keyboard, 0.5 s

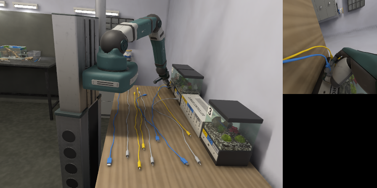R 260 456 1400, 55 83 11, -5 -9 99, 4, tips 22 32 107, 18 58 108, 7 45 63. Base. Camera 491, 3 35 94, 100 -8 0

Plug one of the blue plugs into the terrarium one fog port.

> d4 f1 s2 k8 q2 j1 x4
